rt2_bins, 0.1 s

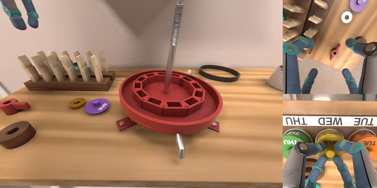R 156 -653 68, 1 0 -100, 84 54 1, 22, tips 0 -18 122, 19 0 122, 0 17 122, -17 0 122. L 433 180 176, 4 -4 -100, -53 -85 1, 75, tips 0 44 123, 44 0 123, 0 -44 123, -44 0 123. Base. Head -12 34. Camera 163 -18 172, 81 -17 -56, -21 -98 0

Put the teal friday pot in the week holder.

0 131 127 132 128 128 128 197 128 128 128 127 128 129 128 128 128 128 128 128 145 135 124 126 126 117 102 128 128 128 128 128 128 128 128 128 128 128 128 128 128 128 128 128
